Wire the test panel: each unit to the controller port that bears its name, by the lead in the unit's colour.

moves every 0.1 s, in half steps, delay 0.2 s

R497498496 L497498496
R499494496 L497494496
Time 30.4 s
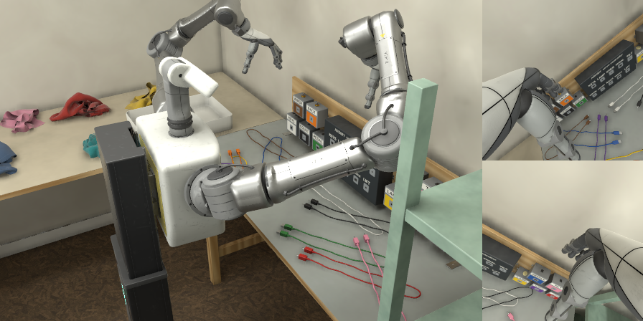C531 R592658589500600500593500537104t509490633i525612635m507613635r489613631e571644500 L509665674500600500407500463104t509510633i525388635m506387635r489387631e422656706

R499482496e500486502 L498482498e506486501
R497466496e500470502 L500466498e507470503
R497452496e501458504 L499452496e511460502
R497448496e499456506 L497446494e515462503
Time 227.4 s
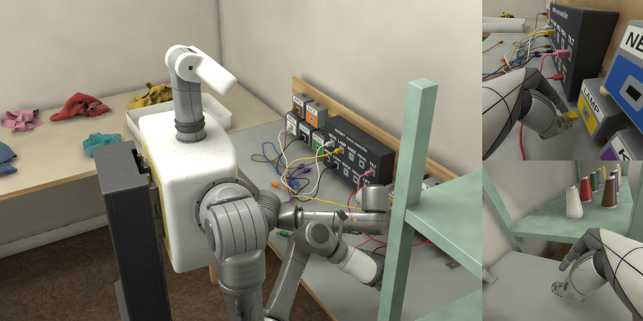C531 R582748509559571539556500417012t515531634i517571635m507547580r489543571e493755449 L602760599554579530549500413001t517462633i517439635m507451568r489453560e503739571

L502498502504496499500t504465483
L509498505506494499500t504465483
L509498505t504465483
L507498505502498500500t504465483
L505498503t504465483
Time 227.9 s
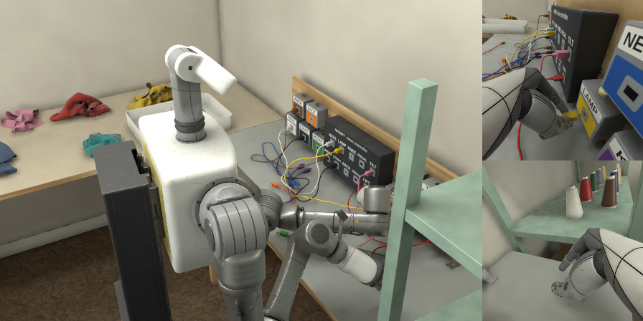C531 R582748509559571539556500417012t515531634i517571635m507547580r489543571e493755449 L603760600553578534551503414001t517462633i517439635m507451568r489453560e505738570

L500500502t504465483
L501500504t504465483
L505500503t504465483
Lt504465483
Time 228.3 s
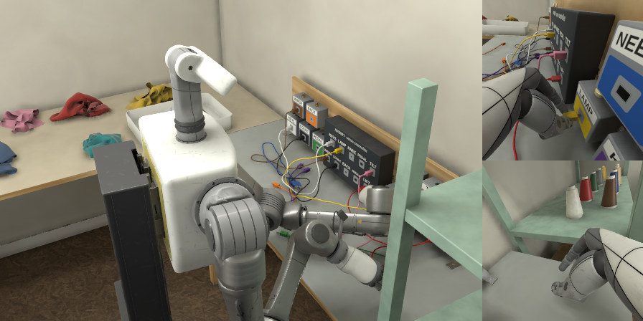C531 R582748509559571540556500417012t515531634i517571635m507547580r489543571e493755449 L604760601553578535552503414001t517462633i518439635m507451568r489453560e506737570

Lt504465483
Lt504465483
Lt504465483
Lt504465483
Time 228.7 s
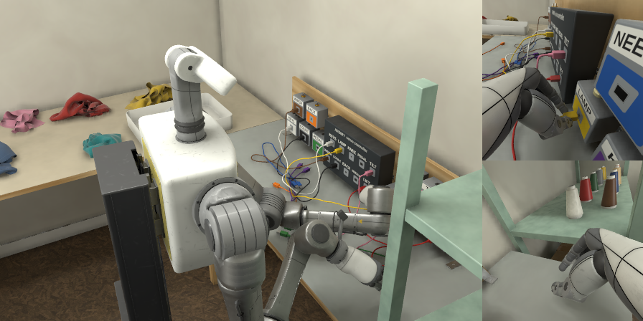C531 R582748509559571539556500417012t515531634i517571635m507547580r489543571e493755449 L605760601553577535552503414001t517462633i517439635m507451568r489453560e506737570

L502500502t505464482i508536479
L507502503t505464482
L509502503t505464482
L507504505t505464482
L505504503t505464482
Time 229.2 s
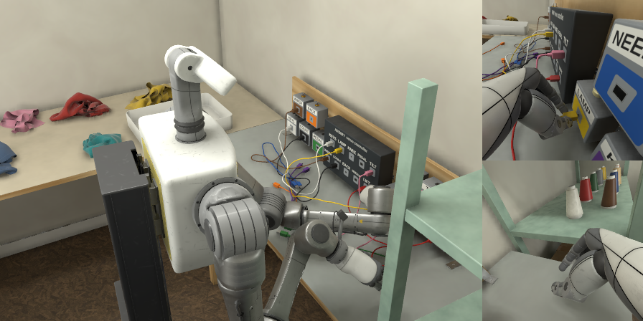C531 R582748509559571540556500417012t515531634i517571635m507547580r489543571e493755449 L605760601553577535552503414001t517462633i517439635m507451568r489453560e507736570

L506504501t505464482
L509502503t505464482
L511500504t505465482
L511502506t505465482
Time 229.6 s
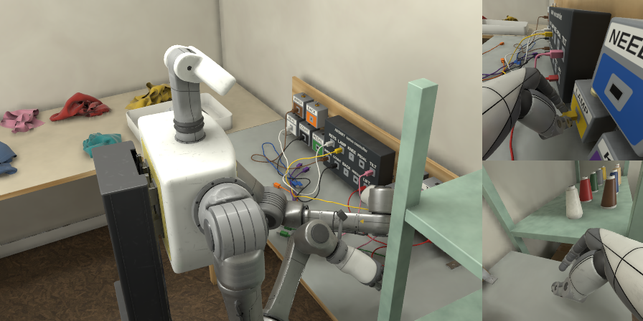C531 R582748509559571540556500417012t515531634i517571635m507547580r489543571e493755449 L606760601553577535552503415000t517462633i517438635m507451568r489453560e508736570

L511504506t505465483
L507502505t504465482
L498500502t504465482
L494500501t504465482
